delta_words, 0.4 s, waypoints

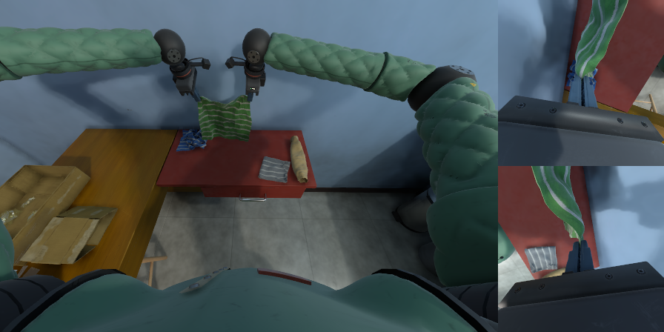R 4 369 646, -10 94 33, 1 -33 94, 2. L -213 370 646, 10 94 32, -2 33 -94, 3. Base. Head 0 52. Camera 1434, 0 79 61, 100 0 0

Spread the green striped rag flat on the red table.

R right 4 away 10 tipaway 0 close 2 L right 2 up 2 away 10 tipaway 1 close 3 B500500499 E501500
